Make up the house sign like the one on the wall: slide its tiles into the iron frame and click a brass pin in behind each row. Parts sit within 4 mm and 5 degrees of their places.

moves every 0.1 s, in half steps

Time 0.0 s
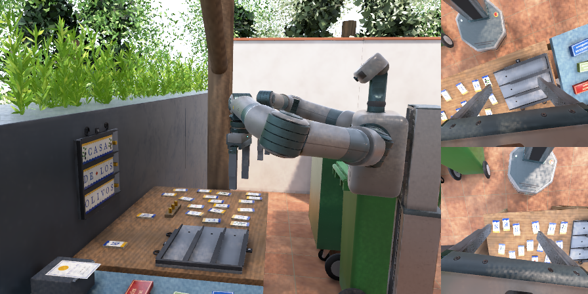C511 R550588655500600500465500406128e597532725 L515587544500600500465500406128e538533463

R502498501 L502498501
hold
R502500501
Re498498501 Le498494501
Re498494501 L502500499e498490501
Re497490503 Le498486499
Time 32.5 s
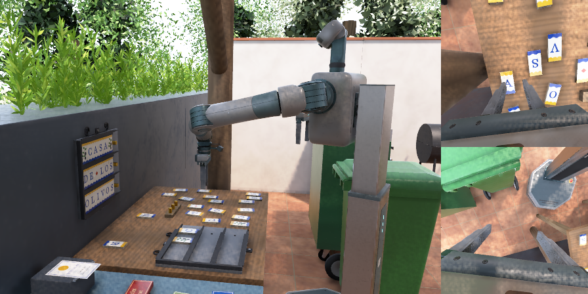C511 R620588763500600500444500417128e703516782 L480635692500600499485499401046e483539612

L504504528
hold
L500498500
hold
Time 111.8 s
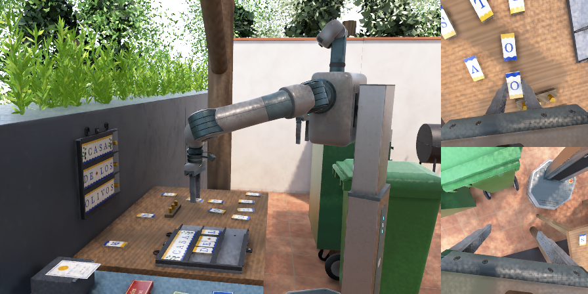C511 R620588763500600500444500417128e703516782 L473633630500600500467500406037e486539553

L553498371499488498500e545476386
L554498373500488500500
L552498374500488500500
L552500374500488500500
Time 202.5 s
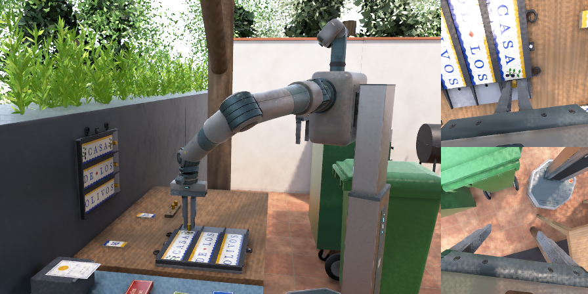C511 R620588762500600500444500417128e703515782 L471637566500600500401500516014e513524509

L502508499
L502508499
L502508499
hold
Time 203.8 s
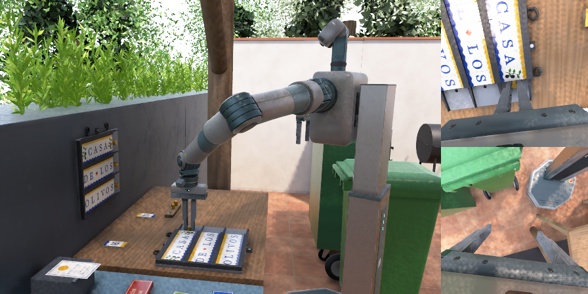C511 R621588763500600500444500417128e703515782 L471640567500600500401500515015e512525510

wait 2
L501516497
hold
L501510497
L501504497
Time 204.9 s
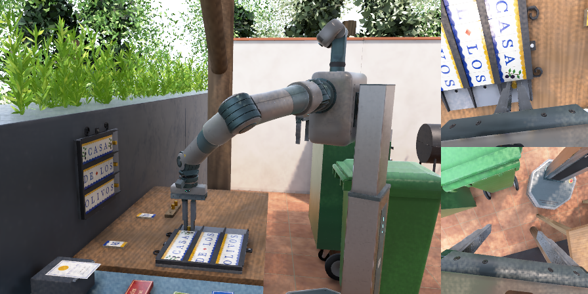C511 R620588762500600500444500417128e703515782 L471640567500600501401500516014e513525510

L502498499
hold
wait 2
L502498499500500500514
hold
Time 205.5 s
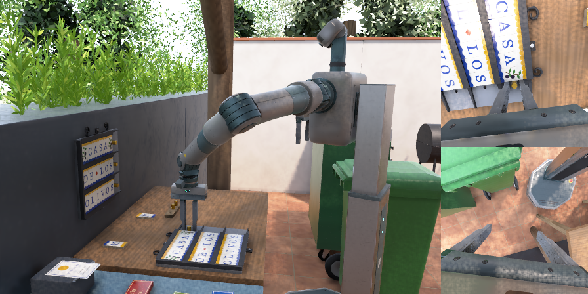C511 R620588762500600500444500417128e703515782 L471640566500600501401500516028e513525510

L502496499
L502484499
L500466500498500501500
L494450519
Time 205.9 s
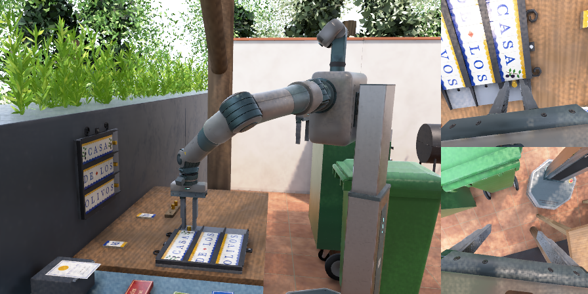C511 R620588762500600500444500417128e703515782 L471637566500600500401500515028e513524509

L485440544
L474452573
L464472597
L459492613
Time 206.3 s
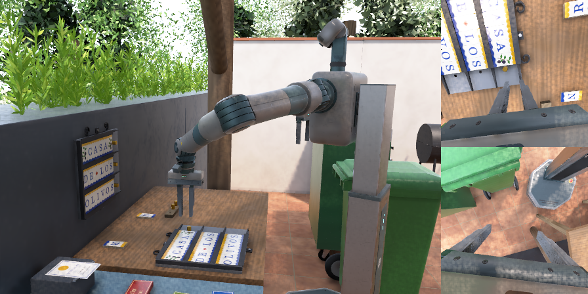C511 R620588762500600500444500417128e703515782 L466630580500600500401500516028e509525513

L457498617
L458498619
L457498617e439534593
L457498617e440528599
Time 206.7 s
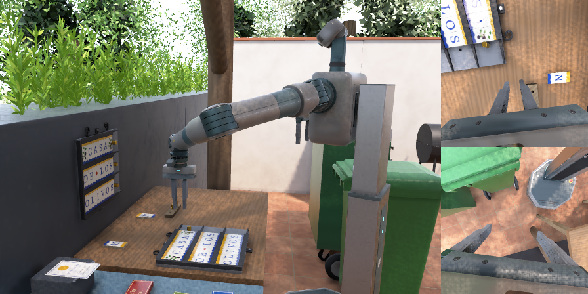C511 R620588762500600500444500417128e703515782 L458630601500600500401500515028e498533529

L459498616
L461498608
L466500596
L476502572
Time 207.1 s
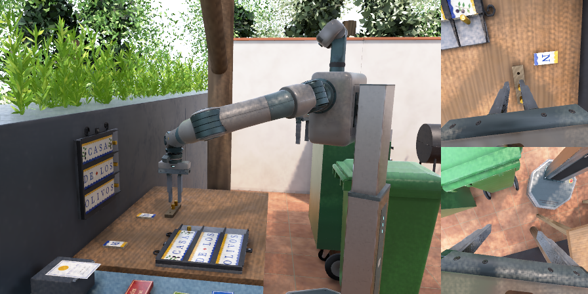C511 R620588763500600500444500417128e703516782 L451630619500600500401501516028e489537546

L484502550
L492500527
hold
hold
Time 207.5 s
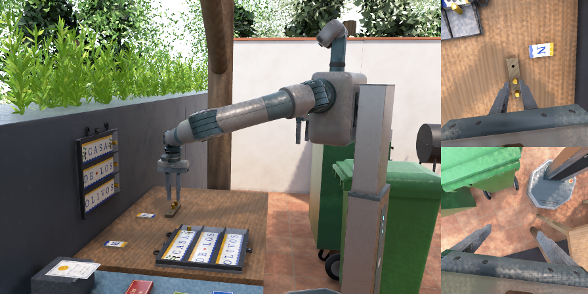C511 R620588762500600500444500417128e703516782 L449630625500600500401500515028e487539552

hold
L497512499
L497526499
L498536501
L500536500
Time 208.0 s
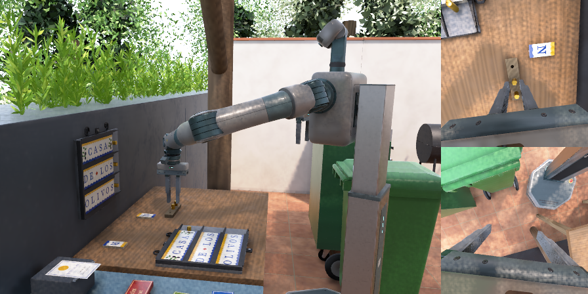C511 R620588763500600500444500417128e703516782 L448634625500600500401500516028e487541553

L502528499
L502520499
hold
hold
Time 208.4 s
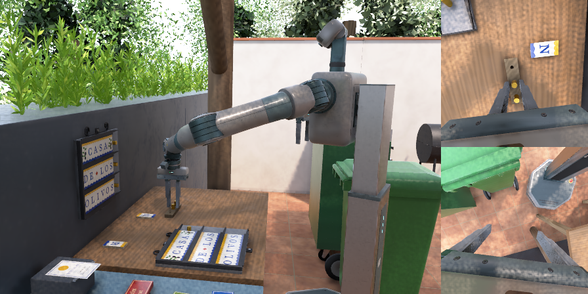C511 R620588762500600500444500417128e703516782 L449638625500600500401500515028e487543554

hold
L501498497500500500472
hold
hold
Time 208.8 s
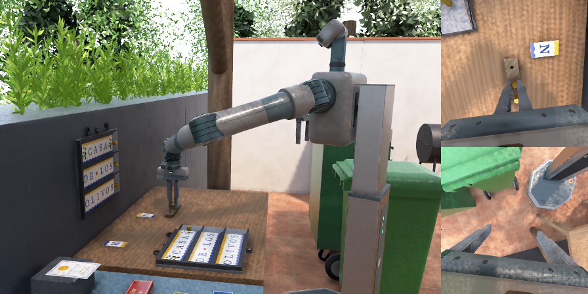C511 R620588762500600500444500417128e703516782 L448638625500600500401500516014e487543554

hold
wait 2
L502482499
L504464495
L517448477
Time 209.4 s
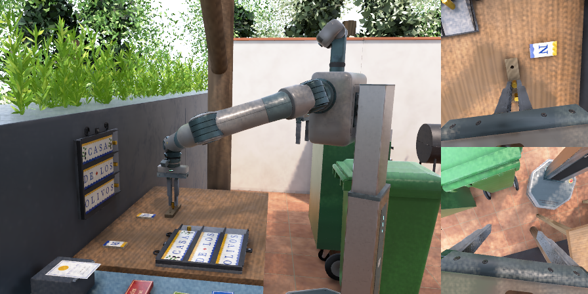C511 R620588763500600500444500417128e703516782 L449635624500600500401500516014e487542553

L534442454e514462442
L553456426e527462419
L566476407e540470405
L573492396e548474401
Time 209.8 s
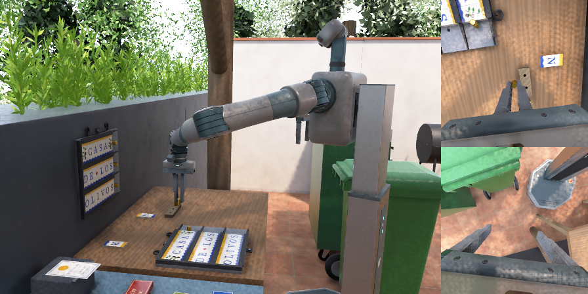C511 R620588762500600500444500417128e703515782 L458628612499600500401499516014e491535540

L575498395e554474402
L577500394e557468405
L577500394
L577498394
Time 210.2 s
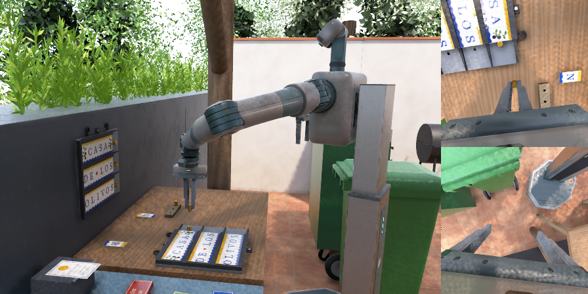C511 R620588762500600500444500417128e703515782 L471629593499600500401499516014e501530523

L577498394
L577500394
L575500395
L569502405
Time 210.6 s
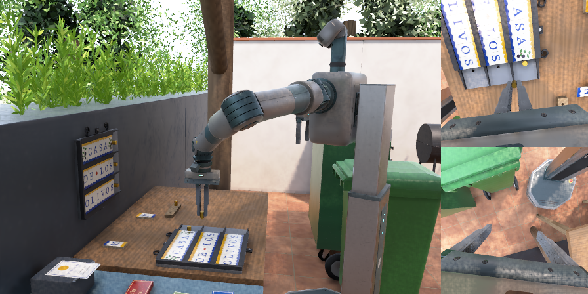C511 R620588762500600500444500417128e703515782 L482629577500600500401500516014e514522508

L562504418
L546506438
L532504458
L517502477
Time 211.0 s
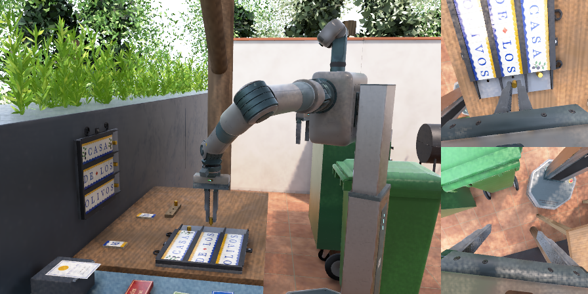C511 R620588762500600500444500417128e703515782 L492630564500600500401500516014e523516501

hold
hold
hold
L502510499
L501522497
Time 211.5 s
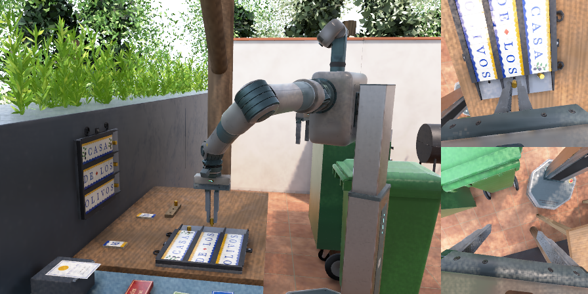C511 R620588762500600500444500417128e703515782 L492630563500600500401500516014e524516500

L503530496
L501530497
L501524497
L502520499
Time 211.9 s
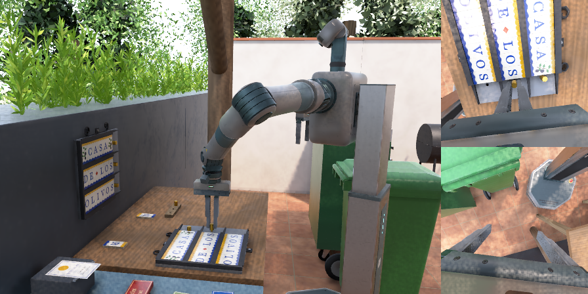C511 R620588762500600500444500417128e703515782 L492636563500600500401500515014e522518502

L503514501
L503510501
L502508499
L502508499
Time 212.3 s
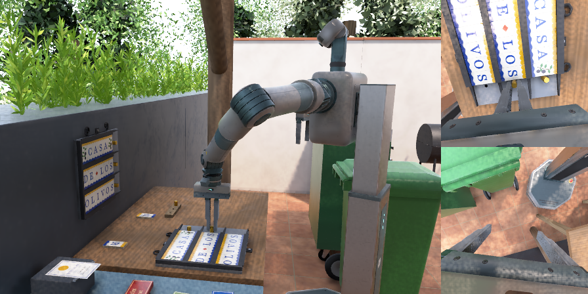C511 R620588762500600500444500417128e703515782 L492638563500600500401500516014e521519502

hold
L502506499
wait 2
L502510499
L501514497
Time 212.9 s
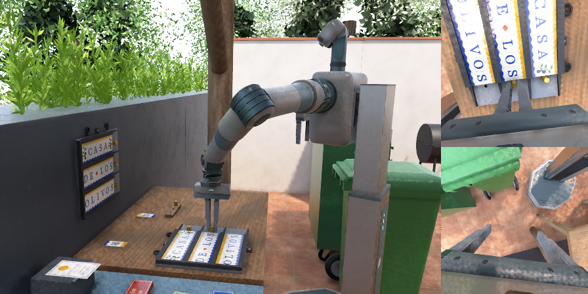C511 R620588762500600500444500417128e703515782 L492639563500600499401500516014e521519503

L501518497
L501520497
L501520497
L501520497
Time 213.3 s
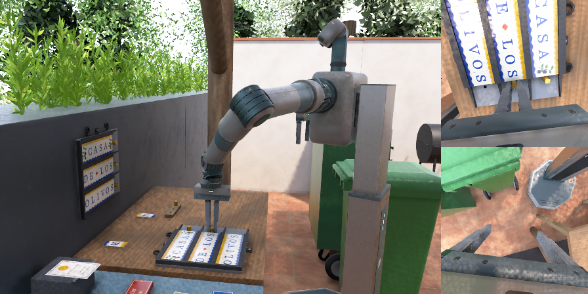C511 R621588763500600500444500417128e703515782 L492640563500600499401500516014e520520503

hold
L501520497502500499500
hold
hold
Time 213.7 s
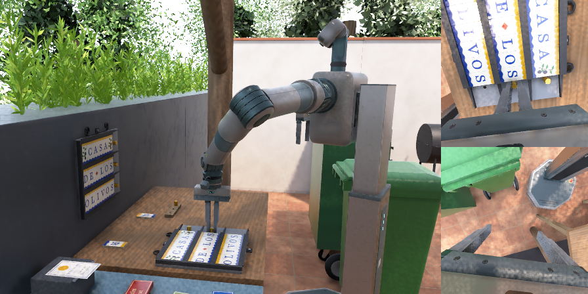C511 R621588763500600500444500417128e703515782 L492640563500600500401500515015e520520503

hold
L501510497
L501504497
L501498497
L501494497
hold
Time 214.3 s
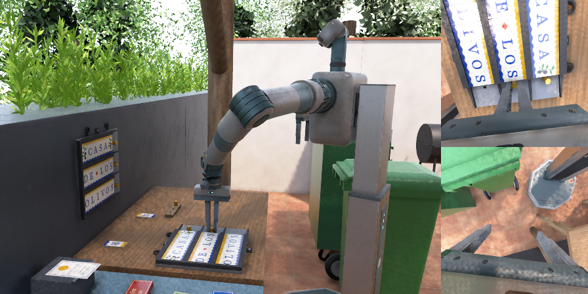C511 R620588762500600500444500417128e703515782 L492640563500600500401500516014e520520503

hold
hold
L502498499
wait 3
L502498499500500500514
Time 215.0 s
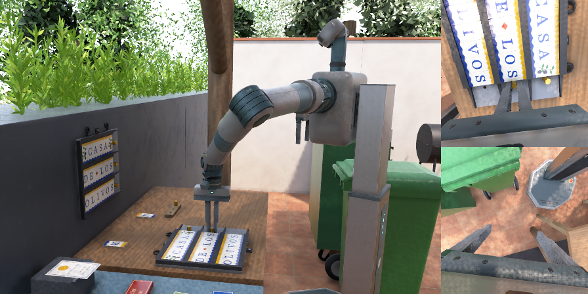C511 R620588762500600500444500417128e703515782 L492640563500600500401500516014e520520503

hold
hold
hold
L503498501
L502484499
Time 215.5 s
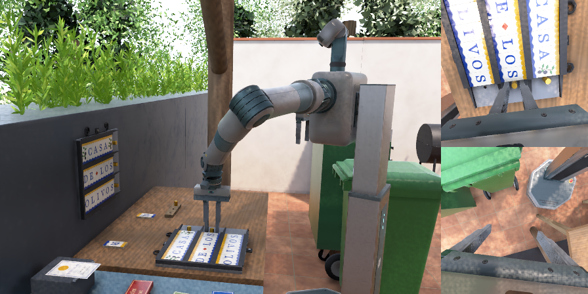C511 R620588762500600500444500417128e703515782 L492640563500600500401500516028e520519503

L500468500
L490450515
L479440537
L462450568
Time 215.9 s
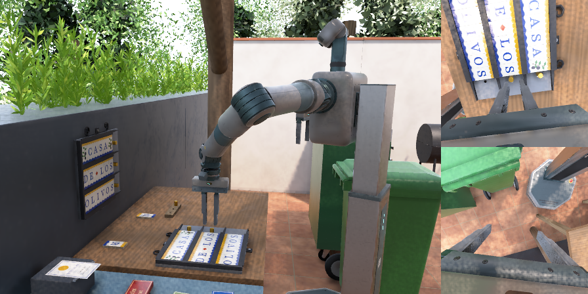C511 R620588762500600500444500417128e703515782 L490632567500600500401500515028e521518502

L451472590
L443490604
L440498608
L439498609
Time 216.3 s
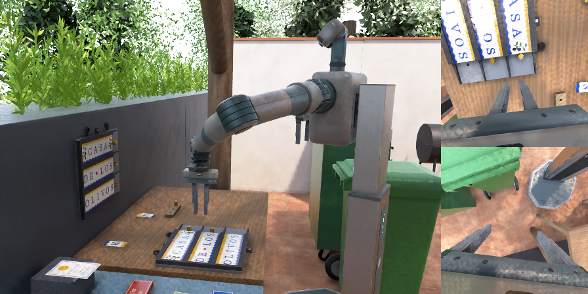C511 R620588762500600500444500417128e703515782 L479630585501600500401501516028e511526512

L440498608
L440498608e432542592
L440498608
L439498609
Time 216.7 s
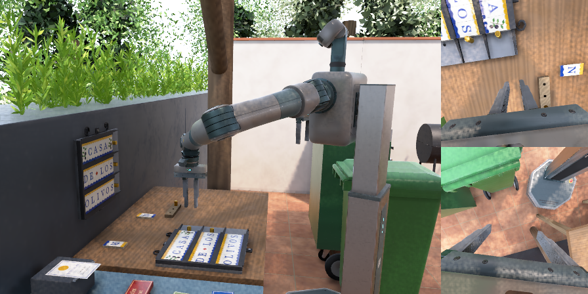C511 R620588762500600500444500417128e703515782 L468630604501600500401501515028e499534527

L440498608
L440498608
L440498608
L445500599
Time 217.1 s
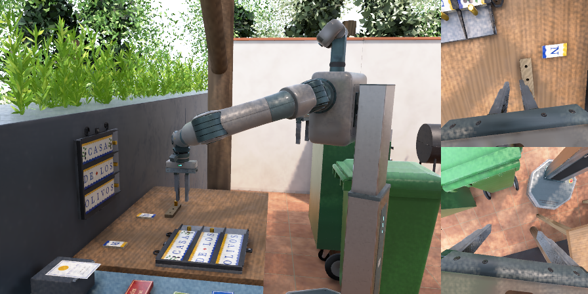C511 R620588762500600500444500417128e703515782 L458630623501600500401501516028e490540545

L452500588
L463500566
L475502546
L486502524e490500533
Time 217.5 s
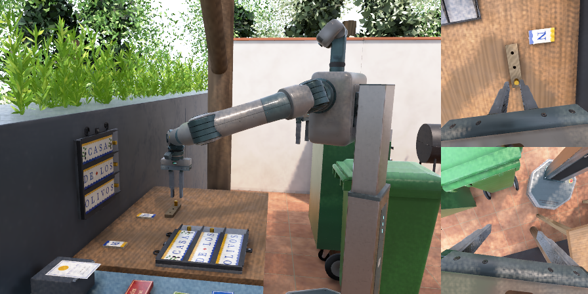C511 R620588763500600500444500417128e703515782 L451630634501600500401501516028e486543559

hold
hold
hold
L500510500
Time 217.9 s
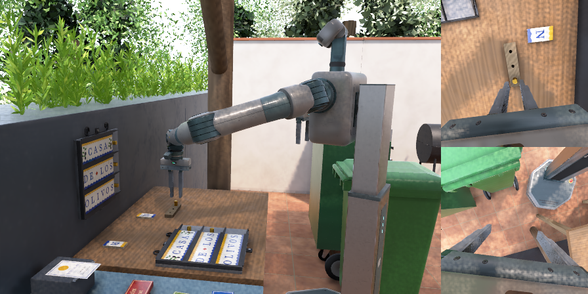C511 R620588762500600500444500417128e703515782 L451630636500600500401500516028e485542560

L498524501
L500534500
L499536498
L501528497
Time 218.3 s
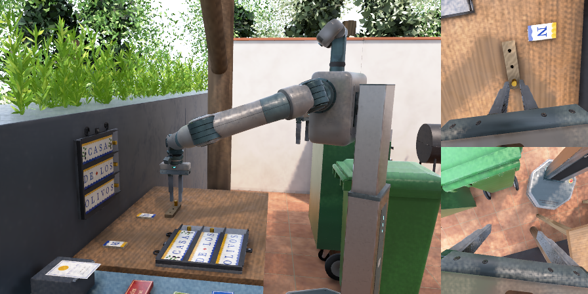C511 R620588763500600500444500417128e703515782 L450636636501600500401500516028e485545562

L501520497
hold
L502504499
hold
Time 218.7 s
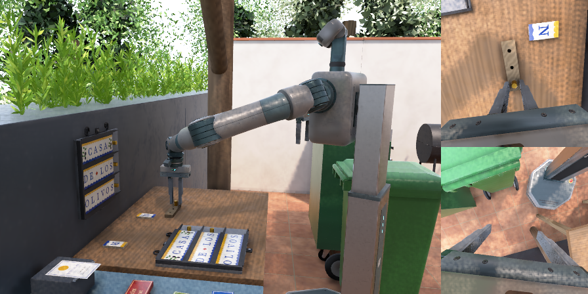C511 R620588762500600500444500417128e703515782 L450638636500600500401500516028e486546562

L502498499500500500472
hold
hold
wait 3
L502482499
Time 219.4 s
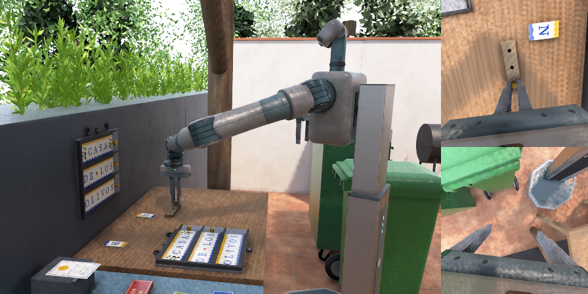C511 R620588763500600500444500417128e703515782 L450638636500600500401500516014e486546562

L504466495
L517446477
L537442455
L559456429500500500500
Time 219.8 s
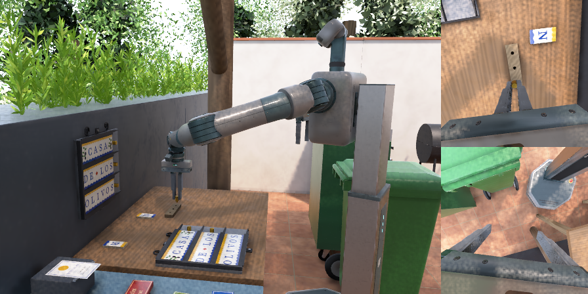C511 R620588763500600500444500417128e703515782 L453631633500600500401500515014e486542557

L575478411
L582494400
L584498399e542472402
L584498399e546468404
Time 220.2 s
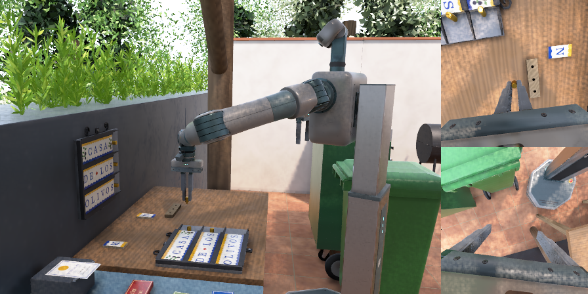C511 R620588762500600500444500417128e703515782 L466628617499600500401499516014e493538539

L585498401e549466407
L587500400
L587500400
L584498399
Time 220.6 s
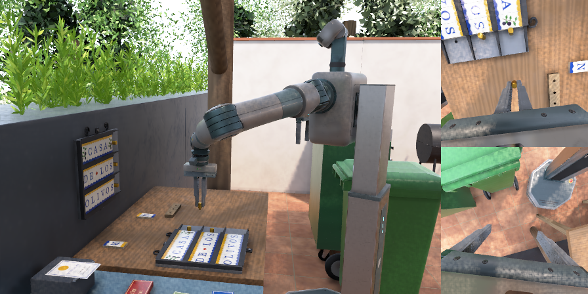C511 R620588762500600500444500417128e703516782 L479628601500600500401500516014e502532522

L584498399
L584498399
L586500398
L585500401
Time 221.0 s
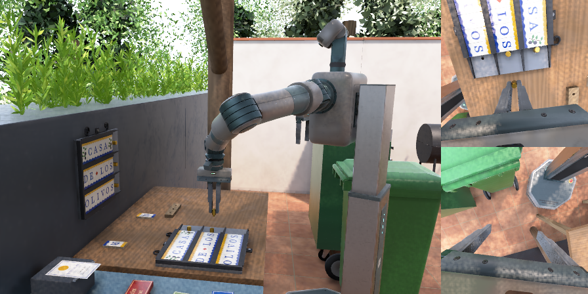C511 R620588762500600500444500417128e703516782 L496628582500600500401500515014e515523508

L583500402
L576502410
L567504422
L552506442
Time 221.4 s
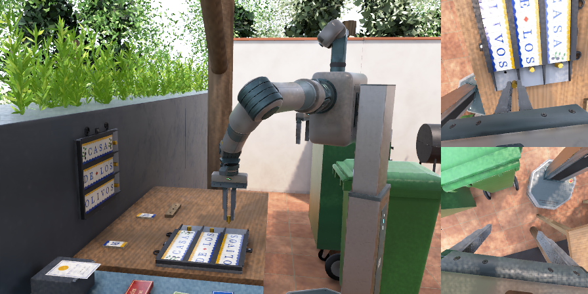C511 R620588762500600500444500417128e703516782 L509629565500600500401500516014e527513498

L535504460
L520502478
hold
hold
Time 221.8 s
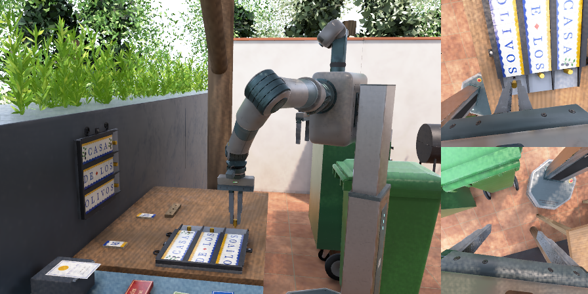C511 R620588762500600500444500417128e703516782 L513630560500600500401500515014e530509496

hold
L501510497
L500522496
L500530496
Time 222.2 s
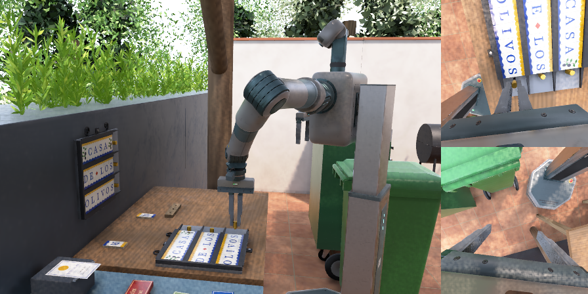C511 R620588762500600500444500417128e703516782 L513632560500600500401500516014e530510497

L500530496
L501526497
L502520499
L502514499
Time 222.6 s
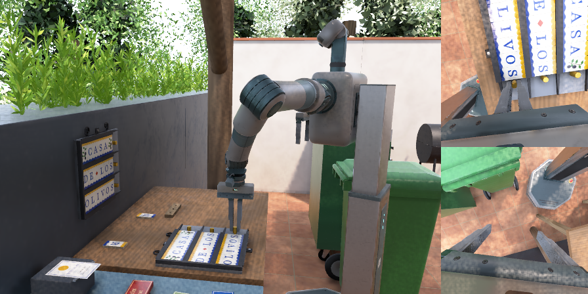C511 R620588762500600500444500417128e703516782 L513637560500600500401500516014e527512498

L502510499
L502508499
L502508499
hold
hold
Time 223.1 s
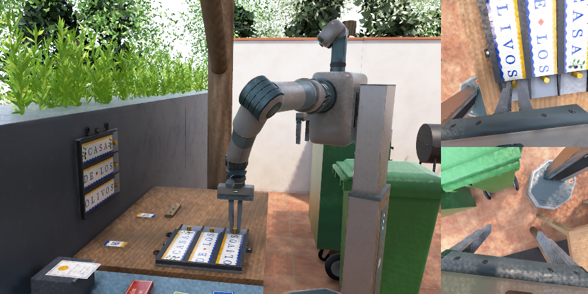C511 R620588763500600500444500417128e703516782 L513638560500600500401500516014e527513499

L501510497
L501514497
L501518497
L501520497
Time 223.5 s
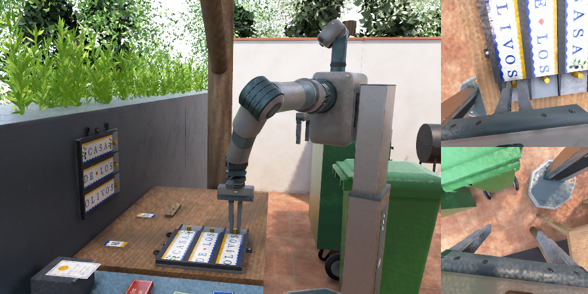C511 R621588763500600500444500417128e703516782 L513639560500600500401500516014e526514499

L501522497
L501522497
hold
L501518497500500500500
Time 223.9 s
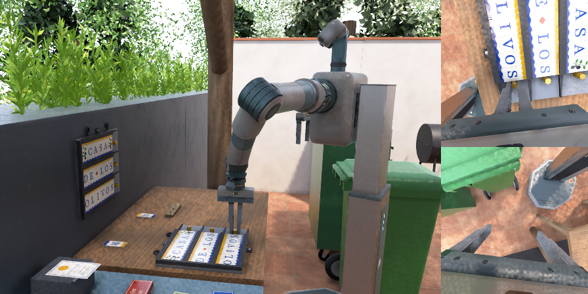C511 R621588763500600500444500417128e703516782 L513640560500600500401500515014e525515499

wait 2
L501510497
L501504497
L501498497
L501494497
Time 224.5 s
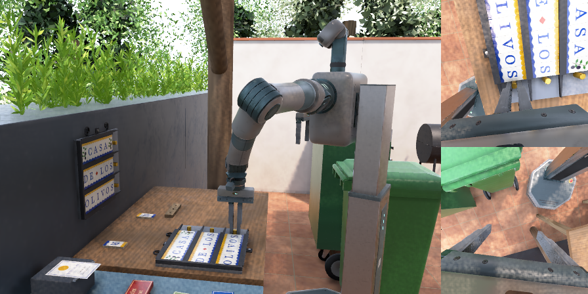C511 R620588763500600500444500417128e703516782 L513640560500600500401500516014e526515499

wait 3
L502498499
hold
L502498499500500500500
hold
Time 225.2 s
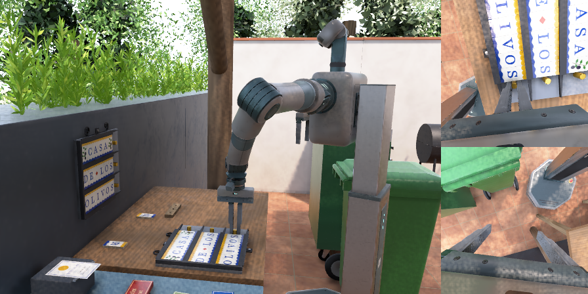C511 R620588762500600500444500417128e703516782 L513640560500600500401500516014e526515499

L502498499500500500526
hold
hold
hold
L502498499
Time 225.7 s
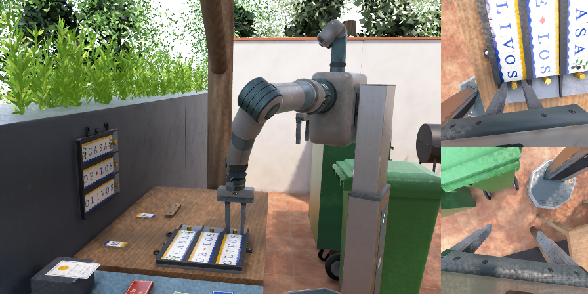C511 R620588762500600500444500417128e703516782 L513640560500600500401500515040e526514499

L502484499
L502462499
L498430505
L497406515500500500540
